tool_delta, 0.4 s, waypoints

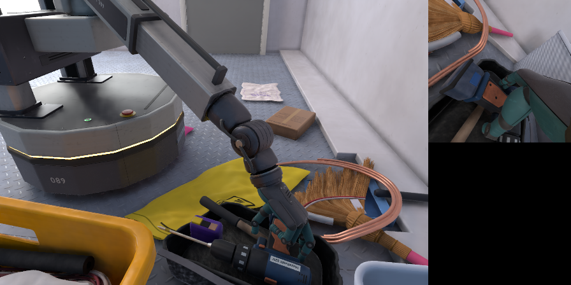R 132 455 361, -21 96 -18, 85 9 -52, 90, tips 15 -5 122, 24 99 121, 7 100 123, -8 31 78, -18 32 70. Camera 559, -1 50 86, 100 1 0

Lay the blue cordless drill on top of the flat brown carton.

R504504499501499502495t500505500i500497500m500497500r500500500l500500501
